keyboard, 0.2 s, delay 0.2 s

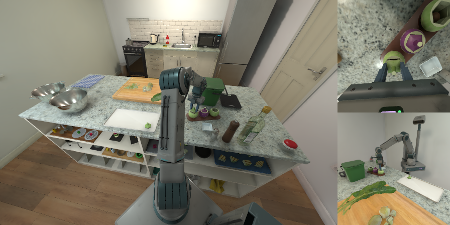R 194 556 660, 0 100 0, 78 0 -62, 35. Base. Head -45 42. Camera 638, 0 67 74, 100 0 0

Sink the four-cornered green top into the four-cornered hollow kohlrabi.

> f4 x1
